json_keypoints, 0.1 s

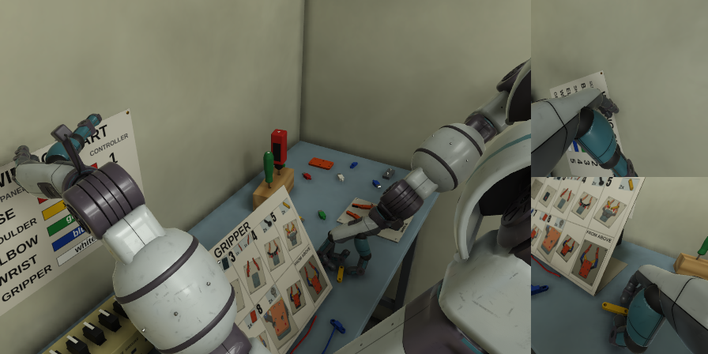R 406 -214 -1, -5 34 -94, 97 24 4, 14, tips 25 34 133, 26 82 135, 9 54 93. L 780 247 496, 64 -77 9, -72 -55 43, 119, tips 21 14 152, 30 -130 154, 6 -130 154. Base. Camera 83 677 868, 45 -72 -52, -85 -53 0
{"right": {"points": [411.3, -254.6, 112.1, 389.1, -217.6, -1.2, 422.1, -209.4, 0.2], "thumb": [24.6, 33.9, 132.7], "index": [25.6, 82.5, 135.2], "middle": [8.9, 54.3, 92.8]}, "left": {"points": [704.0, 339.1, 485.5, 730.5, 209.1, 525.9, 830.4, 285.3, 466.5], "thumb": [21.4, 13.5, 151.9], "index": [29.9, -129.6, 153.6], "middle": [5.8, -130.1, 154.5]}, "base": [0.0, 0.0, 0.000]}

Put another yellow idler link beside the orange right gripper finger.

{"right": {"points": [411.5, -254.6, 109.9, 390.2, -217.4, -3.4, 422.1, -209.5, -2.0], "thumb": [23.6, 35.0, 133.7], "index": [25.6, 80.4, 135.2], "middle": [8.9, 54.4, 92.0]}, "left": {"points": [704.5, 339.0, 485.5, 731.0, 209.1, 525.9, 830.9, 285.3, 466.5], "thumb": [21.3, 13.5, 151.9]}, "base": [-0.1, 0.0, 0.000]}
